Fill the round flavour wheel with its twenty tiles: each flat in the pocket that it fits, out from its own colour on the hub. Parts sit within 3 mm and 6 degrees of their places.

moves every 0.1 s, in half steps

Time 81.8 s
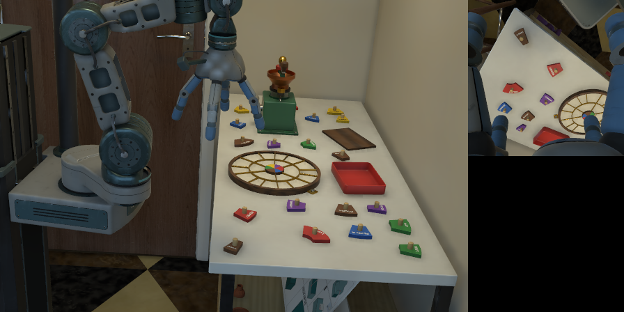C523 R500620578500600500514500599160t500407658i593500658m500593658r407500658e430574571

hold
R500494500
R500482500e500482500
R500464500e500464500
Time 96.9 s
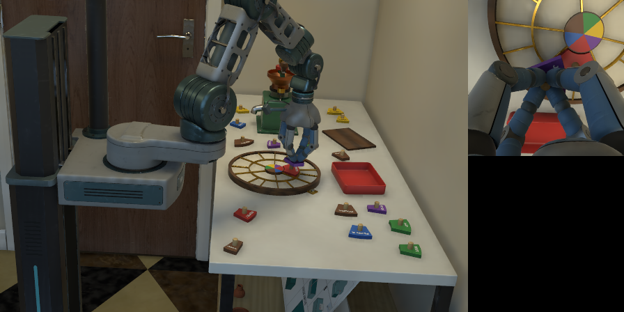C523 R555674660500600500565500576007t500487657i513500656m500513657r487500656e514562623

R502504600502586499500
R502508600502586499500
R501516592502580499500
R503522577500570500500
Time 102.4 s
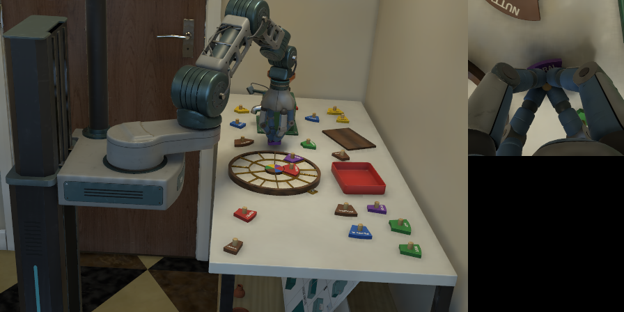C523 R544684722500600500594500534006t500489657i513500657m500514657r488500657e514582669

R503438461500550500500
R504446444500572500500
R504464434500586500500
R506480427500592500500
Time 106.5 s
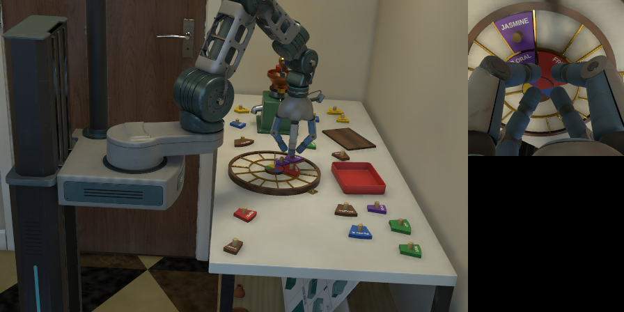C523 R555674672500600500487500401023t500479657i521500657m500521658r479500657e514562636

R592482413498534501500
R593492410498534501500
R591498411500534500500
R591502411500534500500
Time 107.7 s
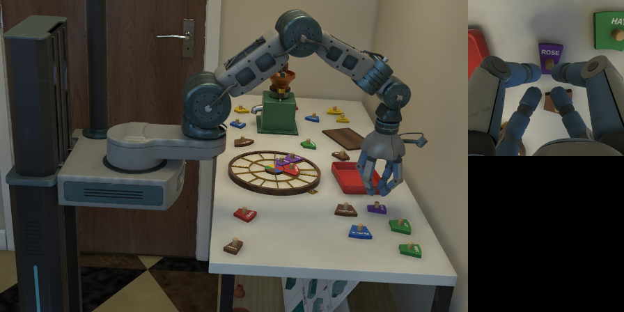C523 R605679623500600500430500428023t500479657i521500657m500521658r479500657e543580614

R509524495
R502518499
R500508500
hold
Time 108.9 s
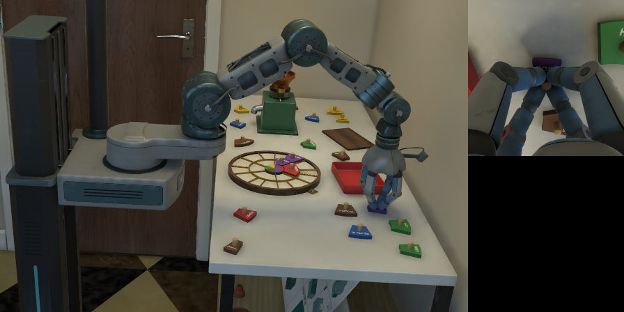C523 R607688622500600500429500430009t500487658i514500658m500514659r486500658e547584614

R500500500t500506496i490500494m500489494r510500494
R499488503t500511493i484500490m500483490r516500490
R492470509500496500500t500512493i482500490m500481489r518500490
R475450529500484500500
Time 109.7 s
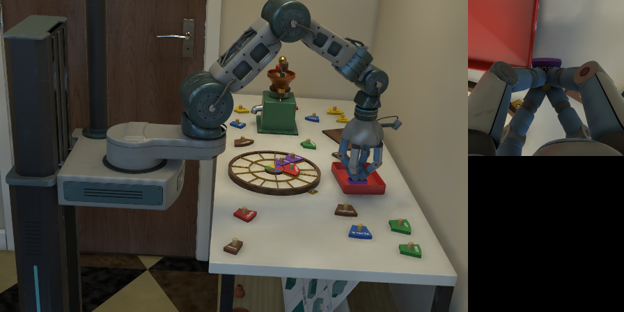C523 R592675639501600500456500410006t500488657i513500657m500513658r487500657e535572619

R413488603501442502500
R412492601500442500500
R414496600500442500500
R413498603500442500500
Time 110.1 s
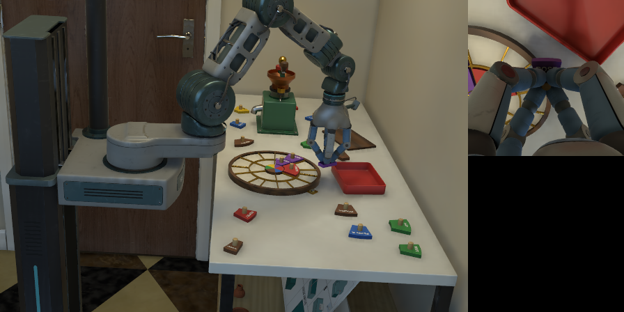C523 R577674658501600500492500400006t500488657i513500657m500513657r487500657e525566629

R413500603499442503500
R413504603499444503500
R414508600501444502500
R422516592500448500500
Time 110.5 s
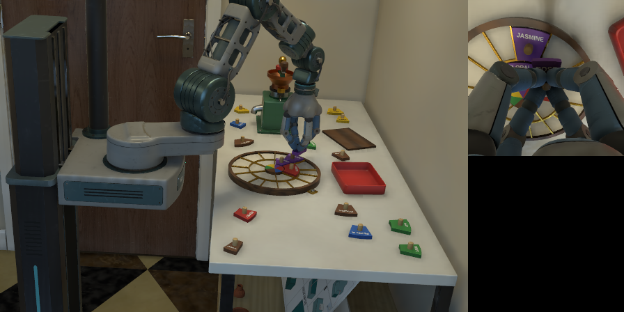C523 R556675682500600500537500407006t500488657i513500657m500513657r487500657e517565640

R433522580500454500500
R451526557500468500500
R471528534503480501500
R486524515
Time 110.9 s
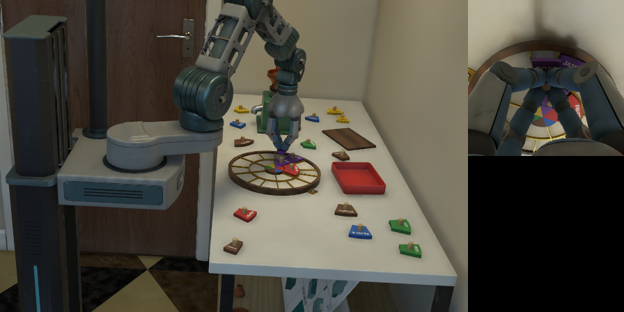C523 R547680692500600500556500417006t500488657i513500657m500513657r487500657e514567649

R495518506
R498510501500500500500
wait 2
R502498499
hold
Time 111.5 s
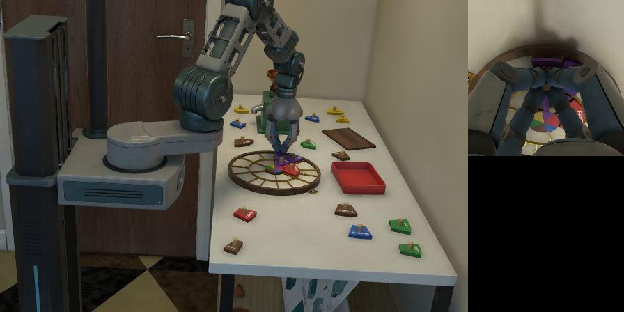C523 R547682693500600500556500417006t500488657i513500657m500513657r487500657e514568651

R502502499
R500508500497502499500
R500512500
R500514500497500499500
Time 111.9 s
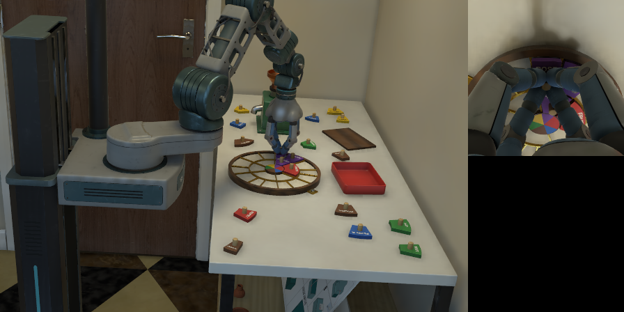C523 R547683693501600499556499417006t500488657i513500657m500513657r487500657e515569652

R500512500
R500510500
R500506500
hold
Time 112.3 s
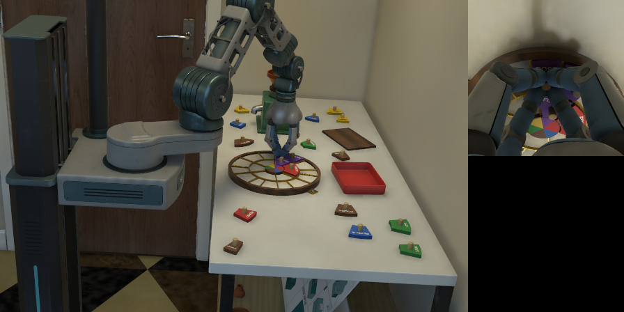C523 R547686693501600498556498417006t500488657i513500657m500513657r487500657e515570653

hold
Rt500505498i492500496m500490495r509500496
R500498500t500501500i501500500m500501500r499500500
Rt500498500i502500500m500502500r498500500
Rt500496500i504500500m500504500r496500500
R500498500t500493499i506500499m500506499r494500499
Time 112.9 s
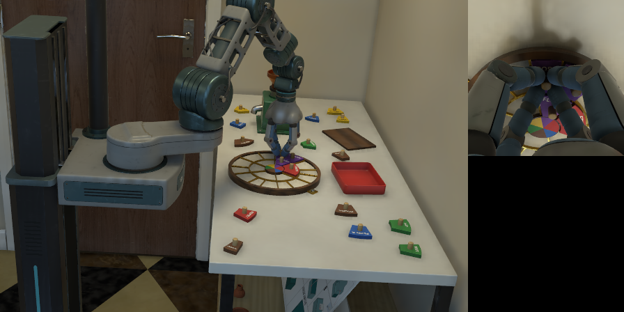C523 R547685693501600498556498417013t500484657i516500657m500516658r484500657e515570653

R498494501t500493500i506500500r494500500
R495480506t500496500i504500500m500504500r496500500
R491466518500498500500
R475454548499494498500
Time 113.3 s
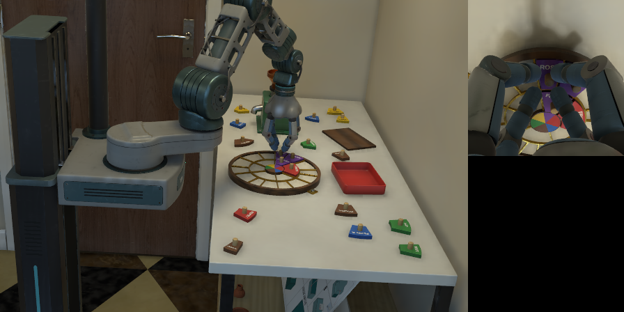C523 R547681694501600499556498417023t500479657i521500657m500521657r479500657e513568652

R457452578499490498500
R442458602499486498500
R435470613499482498500
R430478616501478497500
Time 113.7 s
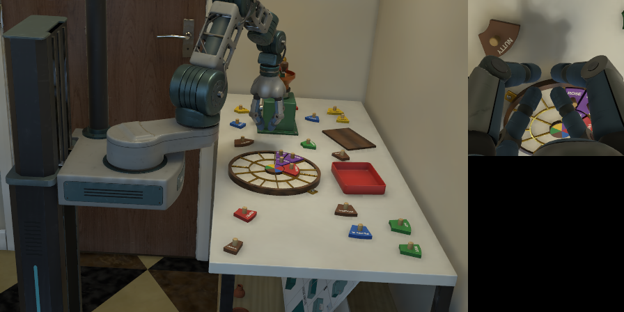C523 R536673714503600498564497423023t500479657i521500657m500521657r479500657e506568661

R428484619501476497500
R430486618501472497500
R437492620501470497500
R445498620501466496500
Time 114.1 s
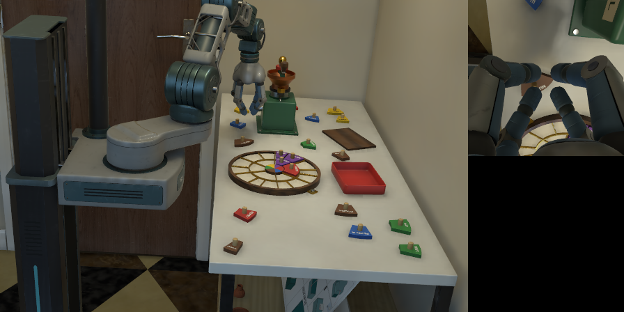C523 R521670742505600500579496439023t500479657i521500657m500521657r479500657e497575677

R454508615501464496500
R467526602501466497500
R481544586501472497500
R492550555501482497500
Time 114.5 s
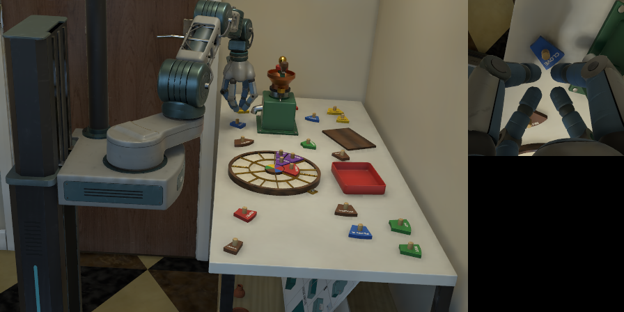C523 R514676761506600500591494459023t500479657i521500657m500521657r479500657e491590694

R496548528501490497500
R501536510
R501524504
R503512501
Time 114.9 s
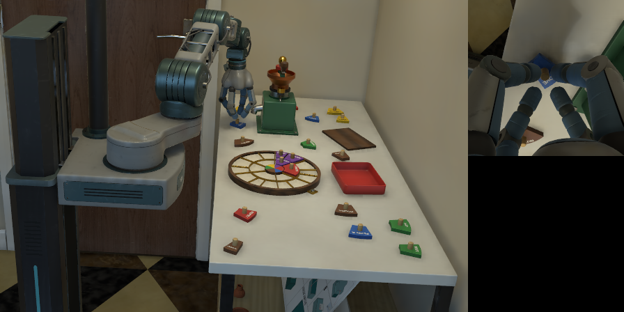C523 R514683764507600500592494461023t500479657i521500657m500521657r479500657e490596698

hold
hold
hold
hold
R499512498t500504500i496500500m500495500r504500500
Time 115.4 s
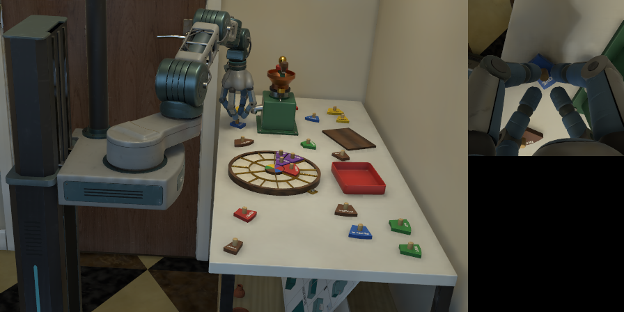C523 R514684764507600501592494461023t500479657i521500657m500521657r479500657e490596698

R497524499
R497526499t500504500i496500500m500495500r504500500
R498518501t500504500i496500500m500495500r505500500
Rt500504500i496500500m500495500
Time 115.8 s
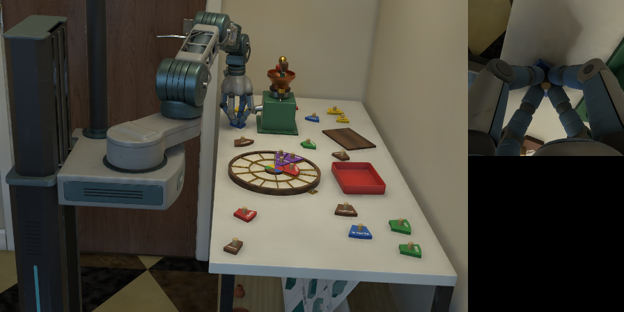C523 R514688764507600501592494461011t500485657i516500657m500515658r485500657e490598698

Rt500504500i496500500m500495500r505500500
Rt500499500i496500500m500500499r502500500
Rt500501499i499500499m500497498r502500499
R499488496t500506497i493500496m500490495r508500495
R498474488t500510495i486500492m500483492r515500492
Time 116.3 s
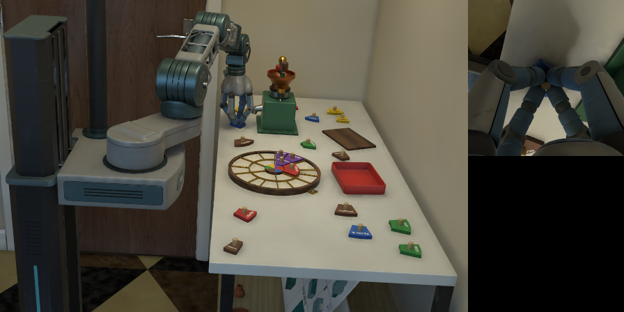C523 R514688764507600501592494461010t500485657i514500658m500514658r486500658e490598698

R496458466500504500500t500512494i482500490m500481490r518500490
R495452443500508500500e510436446
R503454417500514500500m500482489e516424430
R512462398501518502500
